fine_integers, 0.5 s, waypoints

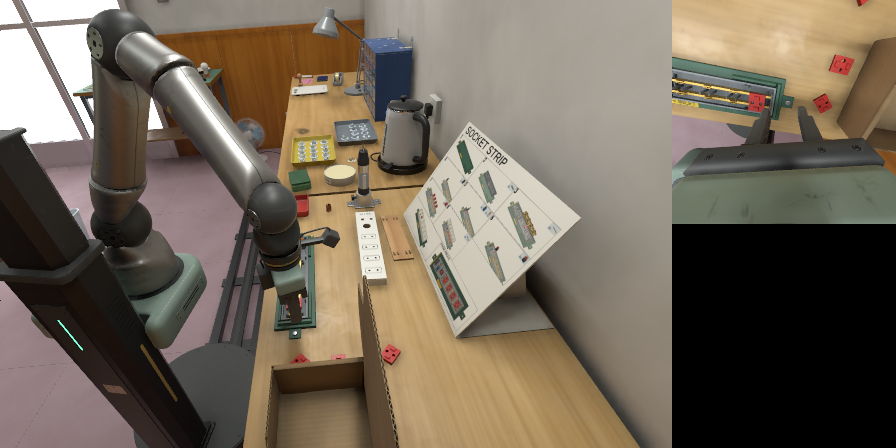R -91 -412 73, 0 -1 -100, -88 -47 0, 39. Base. Camera -508 -584 575, 80 15 -58, 14 -99 -6
-9125,-41228,7338,26861,-16207,112,3897,0,0,0

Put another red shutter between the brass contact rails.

-16151,-43278,6032,29824,-9719,-25,3897,9,1,-3
